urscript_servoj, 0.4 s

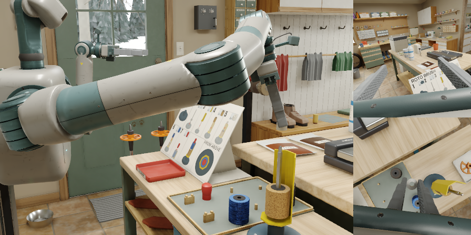R joints 106 31 -85 89 -94 101 81, 703 -192 285, 28 -12 -95, -41 -91 -1, 27. L joints 14 56 66 130 -87 87 8, 418 523 440, 96 -28 -7, -28 -96 2, 128. Torso joints 617. Base. Camera 237 -1045 511, 20 95 -22, 98 -21 -1
servoj([1.8574, 0.5352, -1.4759, 1.5504, -1.6436, 1.7644, 1.4165]) # right
rq_move(202) # right
servoj([0.2403, 0.9698, 1.1556, 2.2734, -1.5183, 1.5268, 0.1319]) # left
rq_move(0) # left
set_torso([0.617])
set_base([0.000, 0.000, 0.0000])

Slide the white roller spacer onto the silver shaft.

servoj([1.8790, 0.7437, -1.4007, 1.6836, -1.5674, 1.7488, 1.0136]) # right
rq_move(222) # right
servoj([0.2398, 0.9698, 1.1554, 2.2728, -1.5192, 1.5271, 0.1316]) # left
set_base([0.000, 0.000, -0.0001])
